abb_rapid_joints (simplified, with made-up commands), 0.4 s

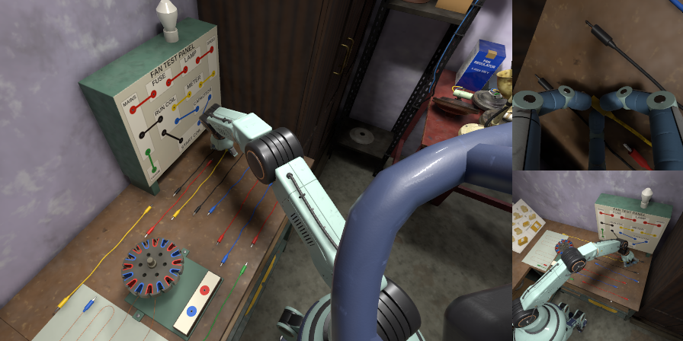R joints 30 56 56 -19 47 -114, 570 -433 24, 7 -39 -92, -10 91 -40, 11, tips 0 -16 132, 11 5 132, -11 5 132. Torso joints 265. Base. Camera 141 236 852, 26 -58 -77, -88 -46 5
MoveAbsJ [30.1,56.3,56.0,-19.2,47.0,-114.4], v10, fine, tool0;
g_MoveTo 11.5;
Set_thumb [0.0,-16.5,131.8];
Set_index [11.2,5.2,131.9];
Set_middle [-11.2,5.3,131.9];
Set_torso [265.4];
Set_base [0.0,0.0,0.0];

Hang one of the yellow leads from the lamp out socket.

MoveAbsJ [31.0,47.0,75.4,-30.1,23.8,-120.8], v200, fine, tool0;
g_MoveTo 0.0;
Set_thumb [0.0,-14.6,130.5];
Set_index [6.3,3.5,128.9];
Set_middle [-7.1,4.2,129.5];
